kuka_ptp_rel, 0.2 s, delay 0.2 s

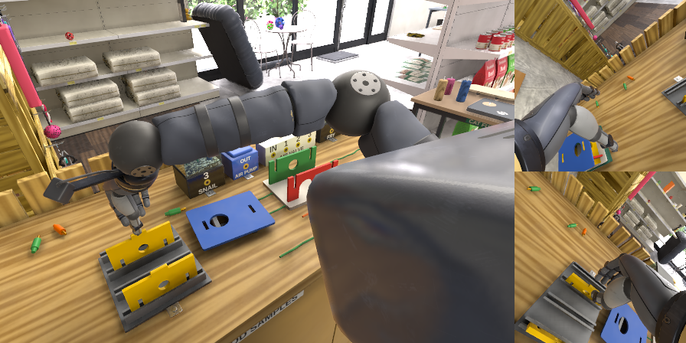R joints 119 4 -105 81 86 -69 72, 573 93 112, 0 0 -100, 99 15 0, 21, tips 15 29 124, 21 65 125, 3 65 125, -13 65 122, -27 67 109. L joints 108 53 -66 83 78 -97 27, 580 340 250, 0 0 -100, -100 0 0, 96, tips 15 12 123, 21 -106 124, 4 -106 125, -13 -107 122, -28 -104 102. Torso joints 724. Camera 91 129 501, 69 -46 -56, -57 -82 -3

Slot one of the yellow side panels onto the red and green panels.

R: PTP_REL {A1 -0.10, A2 -0.12, A3 -1.49, A4 1.04, A5 -0.47, A6 1.36, A7 1.46}
R: GRIP(21.1)
L: PTP_REL {A1 -0.06, A2 0.14, A3 0.02, A4 0.24, A5 0.03, A6 0.03, A7 0.11}
